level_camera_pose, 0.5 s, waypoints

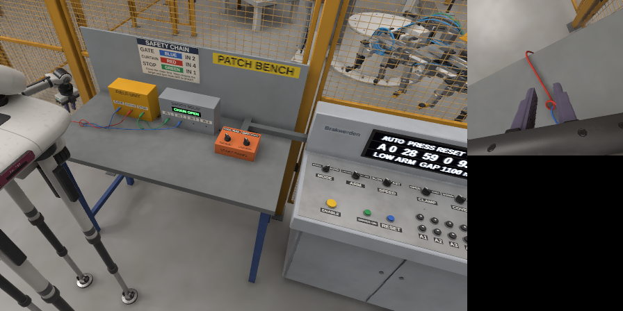R -876 1001 1360, -19 98 10, 49 0 87, 26. Base. Camera 1994, 3 70 71, 100 -4 0
R281750590481598510549500587026 B500500500

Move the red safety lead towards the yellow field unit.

R273757590480598508540501592026
